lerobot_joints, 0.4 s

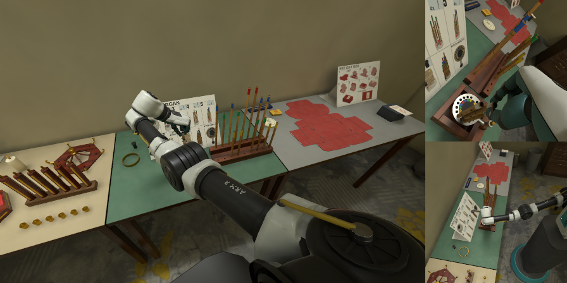R joints 63 -10 27 -43 -100 101, 626 -241 249, -1 -4 -100, -11 -99 4, 0, tips 15 35 125, 16 56 126, 6 45 63, -10 43 55, -22 42 50. Torso joints 456. Base. Head -32 44. Camera 63 -46 762, 61 -38 -70, -53 -85 0
{"j1.pos": 63.5, "j2.pos": -9.7, "j3.pos": 27.0, "j4.pos": -42.7, "j5.pos": -100.0, "j6.pos": 101.3, "grip.pos": 0, "thumb_x.pos": 15.4, "thumb_y.pos": 34.8, "thumb_z.pos": 124.5, "index_x.pos": 16.0, "index_y.pos": 55.7, "index_z.pos": 126.0, "middle_x.pos": 6.3, "middle_y.pos": 44.8, "middle_z.pos": 63.1, "ring_x.pos": -10.4, "ring_y.pos": 43.3, "ring_z.pos": 55.4, "little_x.pos": -22.1, "little_y.pos": 41.9, "little_z.pos": 50.4, "t1.pos": 456.0, "forward.pos": 0.0, "left.pos": 0.0, "turn_left.pos": 0.0, "pan.pos": -32.0, "tilt.pos": 44.1}

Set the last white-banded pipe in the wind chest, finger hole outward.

{"j1.pos": 62.5, "j2.pos": -9.5, "j3.pos": 27.4, "j4.pos": -42.3, "j5.pos": -99.0, "j6.pos": 101.4, "grip.pos": 0, "thumb_x.pos": 16.9, "thumb_y.pos": 44.8, "thumb_z.pos": 121.5, "index_x.pos": 17.4, "index_y.pos": 45.6, "index_z.pos": 122.6, "middle_x.pos": 6.3, "middle_y.pos": 44.8, "middle_z.pos": 63.0, "ring_x.pos": -10.7, "ring_y.pos": 43.6, "ring_z.pos": 55.2, "little_x.pos": -21.6, "little_y.pos": 41.3, "little_z.pos": 50.7, "t1.pos": 456.0, "forward.pos": 0.1, "left.pos": -0.1, "turn_left.pos": 0.0, "pan.pos": -31.9, "tilt.pos": 44.0}
